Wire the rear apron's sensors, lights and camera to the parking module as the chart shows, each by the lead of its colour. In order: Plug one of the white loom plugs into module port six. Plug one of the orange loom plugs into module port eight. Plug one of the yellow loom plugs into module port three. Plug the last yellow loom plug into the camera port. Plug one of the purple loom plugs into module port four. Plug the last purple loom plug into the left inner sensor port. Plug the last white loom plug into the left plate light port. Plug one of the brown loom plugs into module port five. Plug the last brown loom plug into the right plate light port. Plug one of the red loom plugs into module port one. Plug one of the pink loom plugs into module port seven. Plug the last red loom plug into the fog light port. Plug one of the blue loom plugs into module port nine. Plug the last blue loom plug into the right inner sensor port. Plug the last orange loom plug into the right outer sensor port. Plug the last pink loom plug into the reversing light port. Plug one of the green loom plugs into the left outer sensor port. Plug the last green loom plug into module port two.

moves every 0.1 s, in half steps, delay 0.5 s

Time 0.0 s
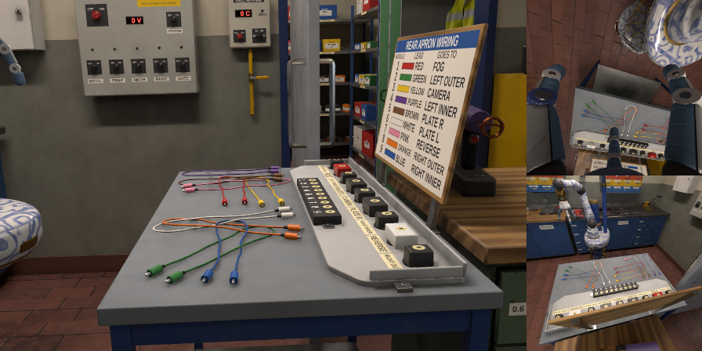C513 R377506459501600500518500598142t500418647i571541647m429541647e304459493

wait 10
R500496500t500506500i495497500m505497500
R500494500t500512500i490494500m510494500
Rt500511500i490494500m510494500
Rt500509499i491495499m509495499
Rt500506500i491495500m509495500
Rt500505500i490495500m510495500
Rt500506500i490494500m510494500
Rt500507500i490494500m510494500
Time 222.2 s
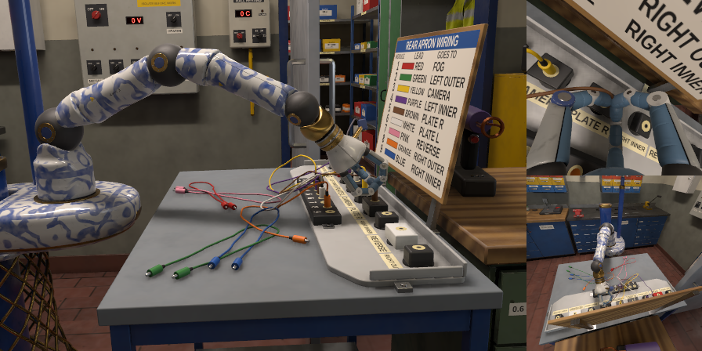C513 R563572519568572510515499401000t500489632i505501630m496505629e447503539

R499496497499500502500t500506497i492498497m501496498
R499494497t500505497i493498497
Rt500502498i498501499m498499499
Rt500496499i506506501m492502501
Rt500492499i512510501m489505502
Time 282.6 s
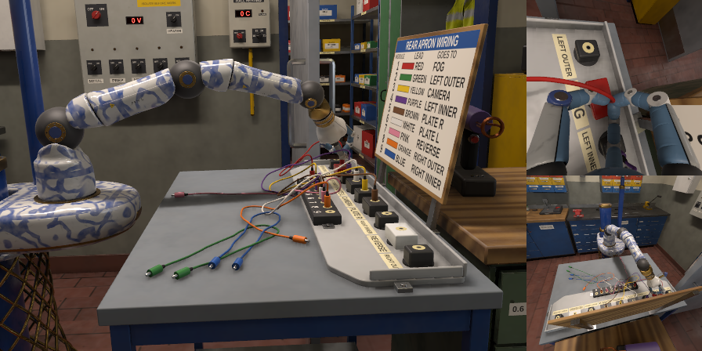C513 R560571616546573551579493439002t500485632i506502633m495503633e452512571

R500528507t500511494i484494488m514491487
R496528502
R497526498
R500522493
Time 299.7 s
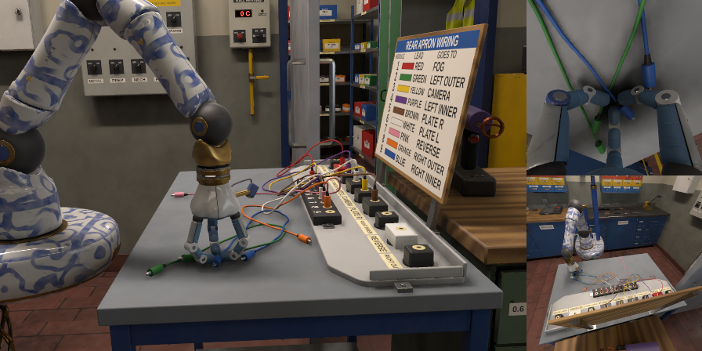C513 R478591464500600500523500403014t500483630i512506633m487507633e426470488

Rm504499498
hold
R501498498
R501492498
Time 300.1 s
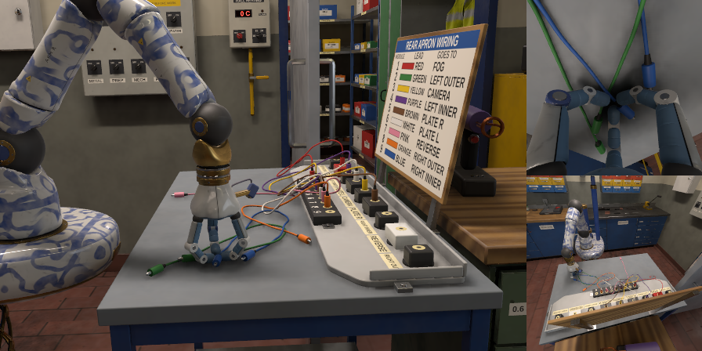C513 R478591465500600500523500403012t500485630i512505632m488507632e426470489

R500484500t500501501i496499498
R500476500m504498498
R500468500i495499498
R500466500
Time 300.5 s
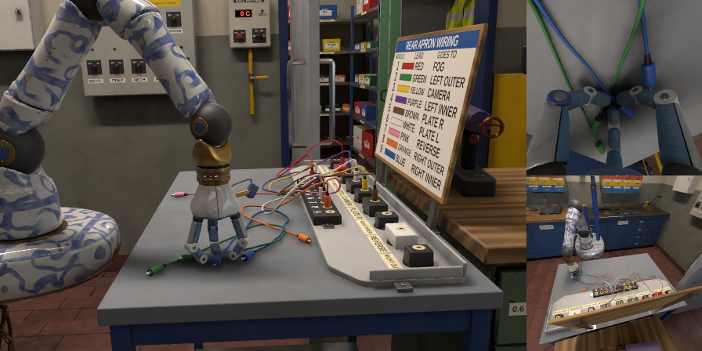C513 R478590465500600500523500403012t500485630i512505632m488506632e426470489

R498476499
Rt500501500m505499498
R500500500
hold
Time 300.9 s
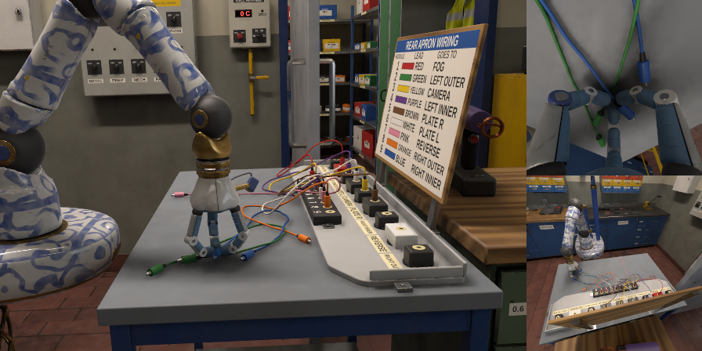C513 R478586464500600500523500403011t500486632i512505632m488506632e423468489

Rt500502499
Ri495499497
R500496500t500503498i492497496m507497496
R500490500t500504497i490496494m509496494
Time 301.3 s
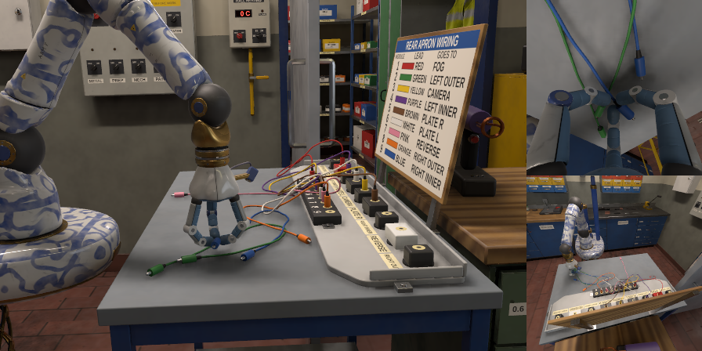C513 R478583464500600500523500403011t500486632i512505633m488506632e421467489

R500486500m510496494
R500484500t500504498
R500486500
R500492500i490497494
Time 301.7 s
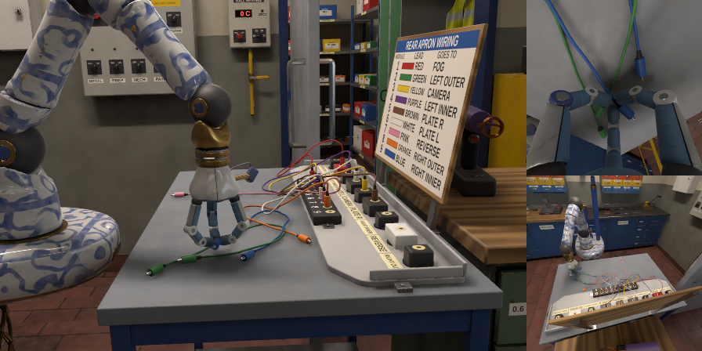C513 R478582464500600500523500403010t500487631i511505633m488506632e421467489

hold
hold
R504466501
R511432505501500498500
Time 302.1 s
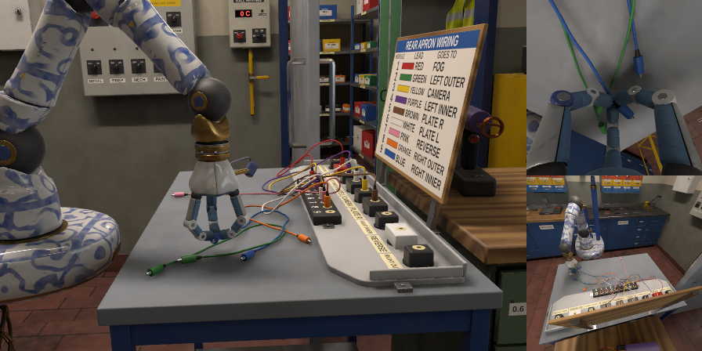C513 R478579464500600500523500403007t500489630i511504632m489504632e419466489

R527414514509504497500
R552412523520510492500
R577434536535516485500
R593458551547522481500
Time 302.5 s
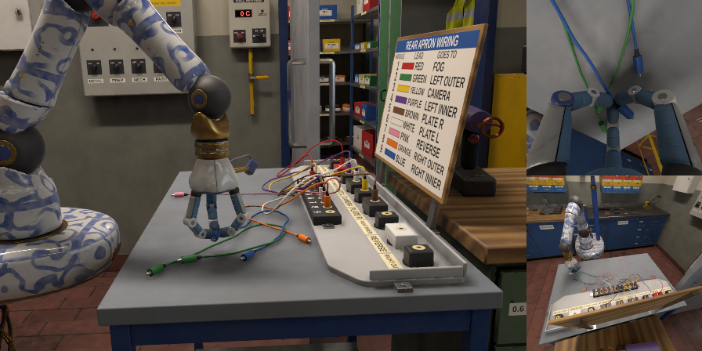C513 R478576464500600500523500403007t500489630i511504632m489504632e417465489

R599478560560526480500
R600490566568526478500
R602494567571526478500
R602494567568524481500
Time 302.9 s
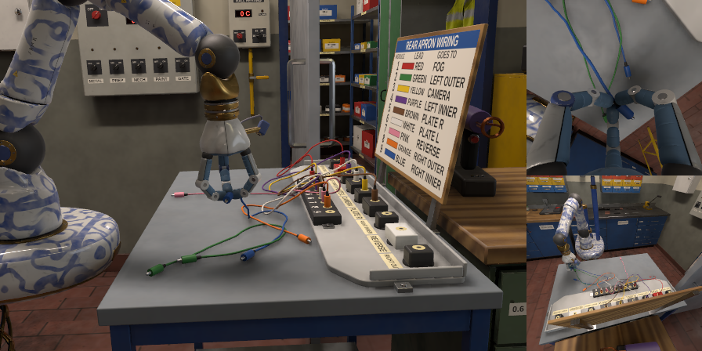C513 R489559470507599514517513402007t500489630i511504632m489504632e415464488

R602494567561520486500
R602498567551516489500
R598508569536510493500
R586522569519506496500
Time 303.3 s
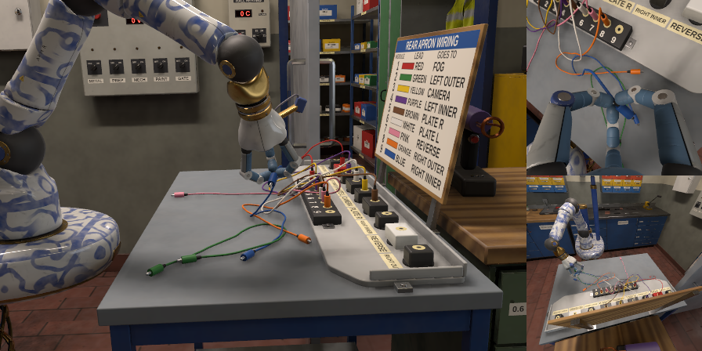C513 R511555485526580553504554416007t500489630i511503632m489504632e426471481

R564538563
R540548551
R521548536
R511540527
